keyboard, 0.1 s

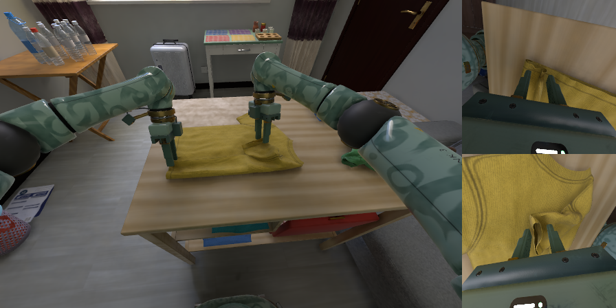R 110 373 404, 5 93 -35, 46 -33 -82, 32. L -185 374 305, 4 91 -42, -9 42 90, 32. Base. Head -6 49. Camera 410, 0 75 66, 100 0 0

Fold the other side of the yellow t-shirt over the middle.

R> r1 w3 i2 j1 L> r1 w4 i1
